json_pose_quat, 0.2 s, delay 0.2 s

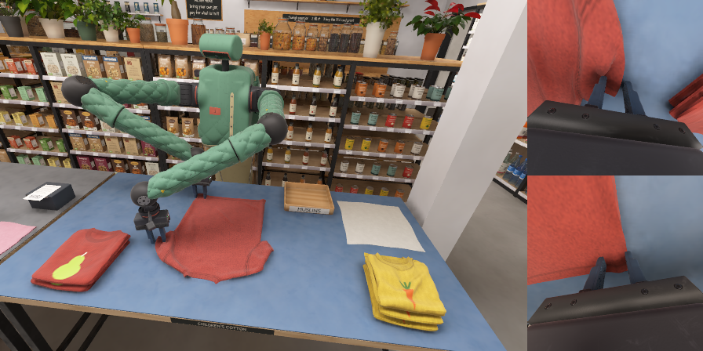R 517 -41 14, 0 0 -100, -1 -100 0, 35. L 830 -107 14, -1 5 -100, 27 -96 -6, 30. Base. Camera 1505 323 711, -87 -5 -49, -9 100 5
{"right": {"position": [0.517, -0.041, 0.014], "rotation": [0.001, -1.000, 0.005, -0.001], "gripper": 0.035}, "left": {"position": [0.830, -0.107, 0.014], "rotation": [0.028, -0.991, -0.134, 0.003], "gripper": 0.030}, "base": [0.000, 0.000, 0.000]}

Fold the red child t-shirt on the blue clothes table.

{"right": {"position": [0.517, -0.038, 0.012], "rotation": [0.002, -1.000, 0.005, 0.000], "gripper": 0.025}, "left": {"position": [0.829, -0.105, 0.011], "rotation": [0.026, -0.991, -0.134, 0.001], "gripper": 0.021}}
